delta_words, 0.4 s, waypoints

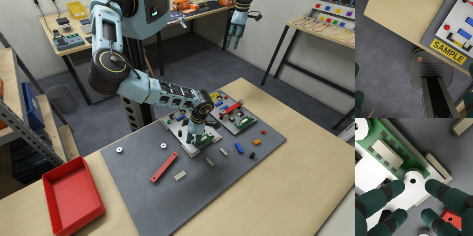R 62 635 443, -8 100 1, -15 0 -99, 20, tips 19 -17 132, 19 20 132, -19 16 131, -19 -16 131. L 283 401 878, 0 100 0, -42 0 -91, 112, tips 19 66 131, 19 -66 131, -19 -66 131, -19 66 131. Base. Camera 716, -1 75 66, 100 1 0

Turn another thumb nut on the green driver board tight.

R right 7 up 1 near 17 ccw 63 close 4t500501499i500497499m500500500r500500500 L right 0 tipaway 0
